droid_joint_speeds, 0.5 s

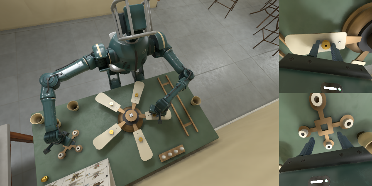R joints 107 74 -123 70 -80 76 38, 436 -577 61, 0 0 -100, -70 -71 0, 74. L joints 85 17 -83 84 85 -95 -149, 488 34 113, 0 0 -100, -58 -81 0, 37. Torso joints 325. Base. Camera 653 -261 1024, -36 25 -90, 37 92 11

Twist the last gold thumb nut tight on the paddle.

[0.00, 0.00, 0.00, 0.00, 0.00, 0.00, 0.00, 0.33, -0.04, -0.01, 0.06, -0.01, -0.05, -0.05, 2.13, 0.66, -0.001, 0.000, 0.000, 0.000]
